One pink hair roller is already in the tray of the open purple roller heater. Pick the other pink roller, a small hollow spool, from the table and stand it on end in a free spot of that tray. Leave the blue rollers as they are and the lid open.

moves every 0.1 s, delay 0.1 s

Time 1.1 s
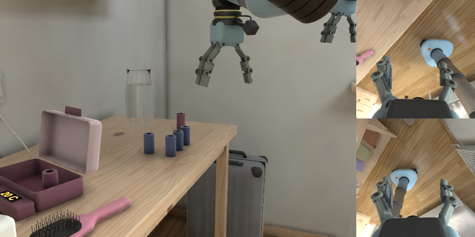C513 R642505582500600500592500540104e671474514 L528526474499600501592500540104e548479396

hold
L498497507501500500500
L496493519502500501493
L493488532503500502500
L490483543505500503493
L489480549506499504500
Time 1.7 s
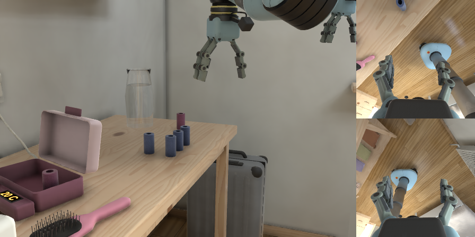C513 R642505582500600500591500540104e671474514 L525521486497600506592501540091e549482408

L489481551507499504493
L489481551508499504500
L488481551508500504492
L488482551508500504500
L488482552509499504492
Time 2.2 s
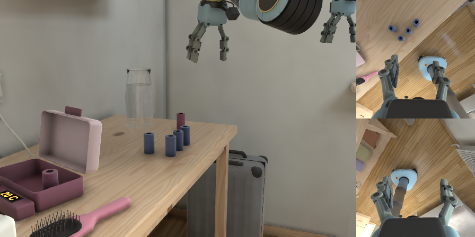C513 R642505582500600500591500540104e671474514 L518511514490598519591501541078e552483434

L488482552509499504500
L488482552508499504493
L488482551508499504500
L489481551508499504495
L489481551507499504500
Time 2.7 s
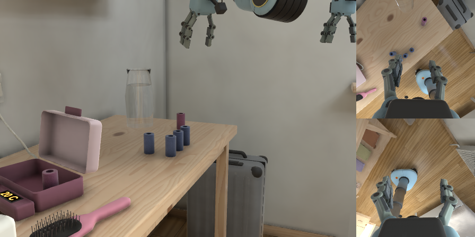C513 R642505583500600500591500540104e671474514 L513502540485594531590501543063e553478452

L488480550507499503500
L488480550506499503500
L488480550506499503500
L489479550505499502500
L489479549504500502497
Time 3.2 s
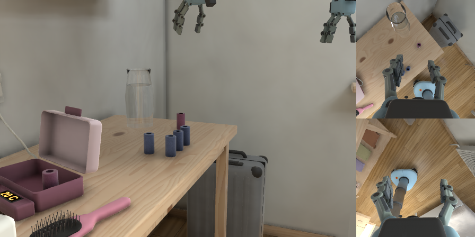C513 R642505583500600501591500540104e671474514 L505491570480589540590500545060e551461478

L489479548504500502500
L489481545504499502500
L492485537
L494491525
L496496513
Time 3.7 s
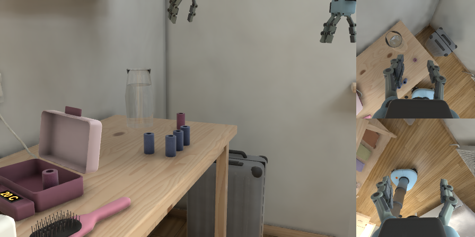C513 R642505583500600500591500540104e671474514 L501483591478587544589500545057e548438492

hold
hold
L500500499501500500500
L500500500
hold
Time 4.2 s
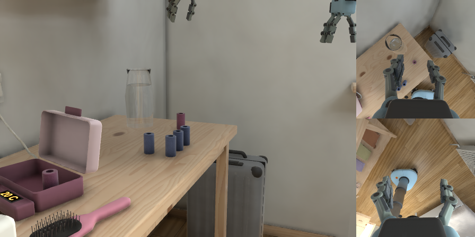C513 R642505583500600500591500540104e671474514 L500482593478587545589500545057e547430495

hold
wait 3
L500499499
hold
hold
hold
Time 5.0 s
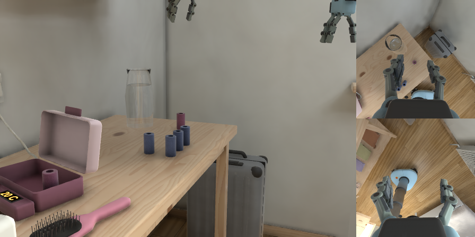C513 R642505583500600500591500540104e671474514 L500482593478587545589500545057e547430495

R500500499 L500500499
R500503499e500504500 L500503499e500505500
R500507499e500509500 L500508499e500509500
R501512500e500513500 L501512499e500513500
R501515500e500516500 L500514500e500516500
R500518500e500519500 L500518500e500519500
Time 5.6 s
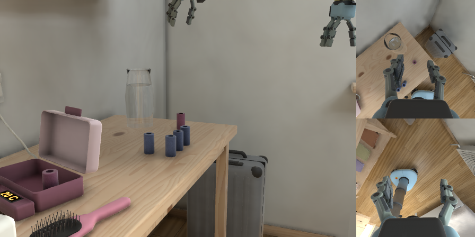C513 R642510583500600500591500540104e671479514 L500487593478587545589500545057e547436495

R500521499e500521500 L500521500e500521500
R500525499e500522499 L500525500e500521500
R500525499e501522499 L501525500e500521500
R500523500e500521499 L501522500e500521500
R500521500e500520500 L500520499e500521500
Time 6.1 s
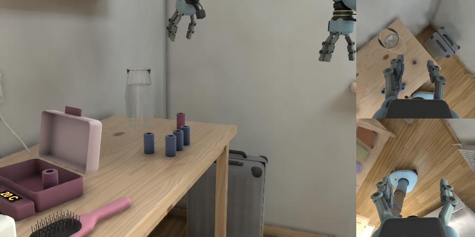C513 R642524582500600500591500540104e671491514 L500500593478587545589500545057e547447495

R500518499e500520500 L500518499e500521500
R500518499e500520500 L500518500e500521500
R501520500e500521500 L500520500e500521500
R501520500e500521500 L500520500e500522500
R500520500e500521500 L500520499e500523500
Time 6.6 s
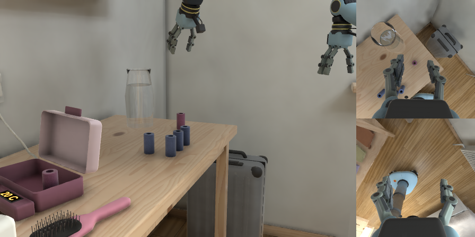C513 R642534582500600500591500540104e671500514 L500510593478587545589500545057e547456495

R500520500e500520500 L500520499e500523500
R500521499e500521500 L500521499e500522500
R500520500e500521500 L500520500e500522500
R500520500e500521500 L501519500e500523500
R500520499e500521500 L501518500e500523500
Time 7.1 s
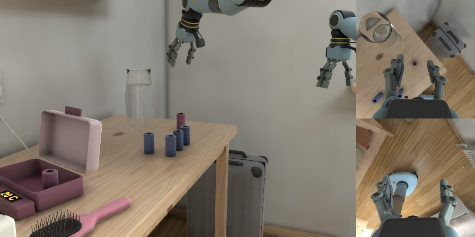C513 R642546583500600500591500540104e671514514 L500523593478587545589500545057e547471495

R501522499e500521500 L500520499e500523500
R501522499e500521500 L500521499e500523500
R500521499e500521500 L500520499e500523500
R500520499499500500500e500520501 L500518500e500523500
R501522499e500521501 L500519500e500523500
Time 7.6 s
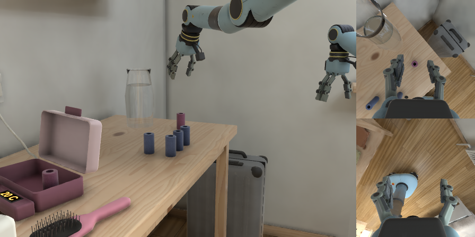C513 R642557582500600500591500540104e672523514 L500533593478587545589500545057e547481495

R501524499e500522500 L500521500e500524500
R501524499e500522499 L500521499e500525500
R500523498499500499500e499521500 L500520499e500524500
R500522498e499521500 L500519499e500523500
R500522499e500521500 L500518500e500523501
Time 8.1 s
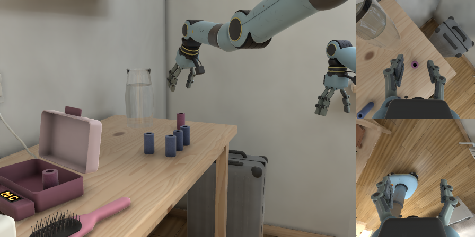C513 R642571582501600498592500540104e671537514 L500545593478587544589500545057e547497495

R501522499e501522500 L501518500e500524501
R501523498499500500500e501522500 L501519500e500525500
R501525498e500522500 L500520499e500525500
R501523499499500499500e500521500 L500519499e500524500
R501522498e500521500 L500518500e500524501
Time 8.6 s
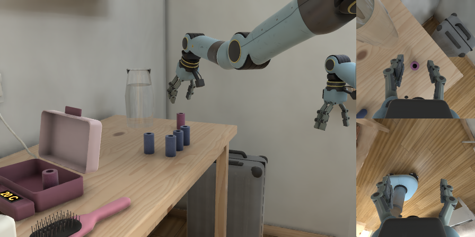C513 R642584581502600497592500540104e672549514 L500556593478587545589500545057e547511495

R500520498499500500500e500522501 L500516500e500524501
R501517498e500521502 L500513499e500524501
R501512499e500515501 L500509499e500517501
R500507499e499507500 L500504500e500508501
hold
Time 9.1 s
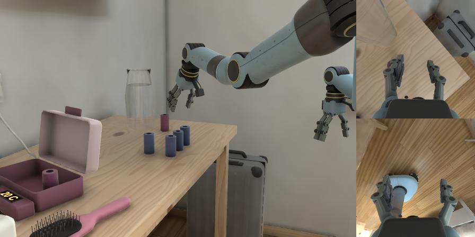C513 R643592581502600496592500540104e672557514 L500562593478587545589500545057e547520495

hold
hold
hold
L490500494500499500500
L478500488500497500500
L466500482500495500500
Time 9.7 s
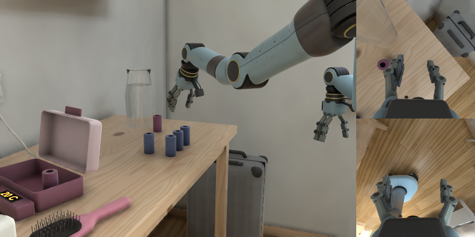C513 R643592580502600496591500540104e672558514 L497562592477587544589500546057e544521494

L461501479500494500500
L464506481500495500500
L472512485500496500500
L484521491
L495527496
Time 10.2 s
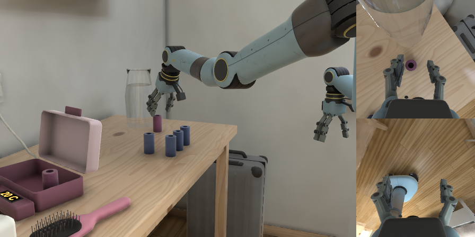C513 R642592580502600496592500540104e672558514 L479566582473587542584500554057e536520490

L500524498
L501517499
L500509500
hold
hold
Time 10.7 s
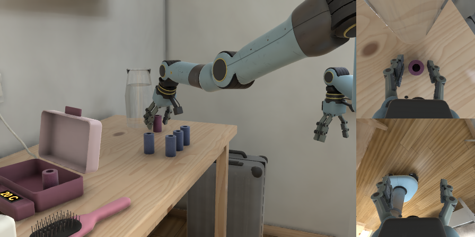C513 R642592580502600496591500540104e672558514 L479576582473587542584500554057e536519490

L501500499500499500460
L501500499500499500460
L500500500500500500460
L500500500500500500460
L500500499500500500466
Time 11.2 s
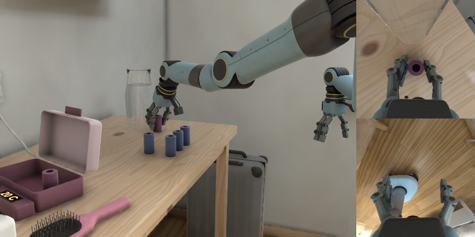C513 R642592580502600496591500540104e672558514 L479576582473587542584500554034e536520490

hold
hold
L500500500
hold
hold
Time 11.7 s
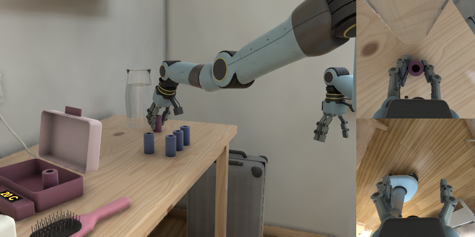C513 R642592580502600496592500540104e672558514 L479576582473587542584500554029e536519491

L499490497
L497479492
L491470481499500500500
L485466471499501499500
L480468462498501498500
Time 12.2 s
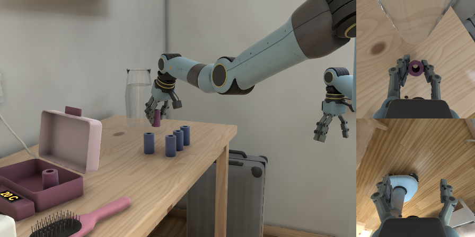C513 R642592580502600496591500540104e672558514 L476566576473587541584500554029e534526484

L478473457498500498500
L477476455498500498500
L476478455497501497500
L475479454497501497500
L474479454498501497500
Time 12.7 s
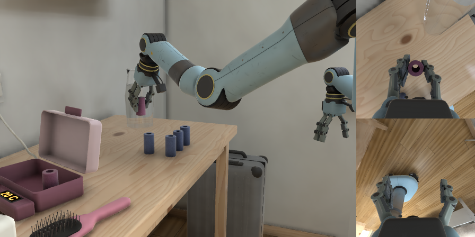C513 R642592580502600496592500540104e672558514 L464553553477589538584499553029e521529469

L474479454499500497500
L474480454499500497500
L474481453499501498500
L474481453499501498500
L474481454500500498500
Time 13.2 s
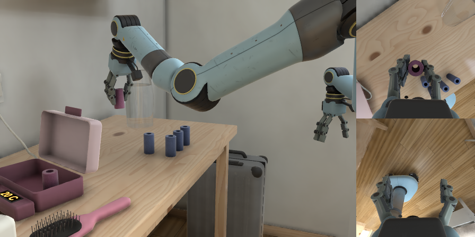C513 R642592580502600496592500540104e672558514 L450542528481591537585497553029e507524451

L474481454
L473482454501501499500
L473482454
L473483454501501500500
L474485454501500501500
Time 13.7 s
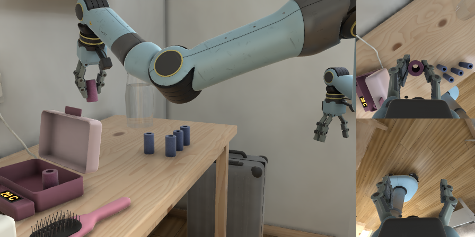C513 R642592580502600496592500540104e672558514 L436533503483591538585494552029e498514431

L473487453502500501500
L473490453502500501500
L473494452501500502500
L474500452501500503500
L476511453501501503500
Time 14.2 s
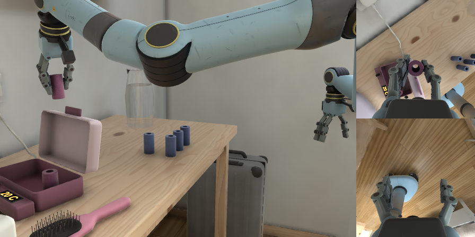C513 R642592580502600496592500540104e672558514 L422528480481589541586495551029e496505416

L479521456501501503500
L483532463501500503500
L488541471501500503500
L493546481500500503500
L496544488
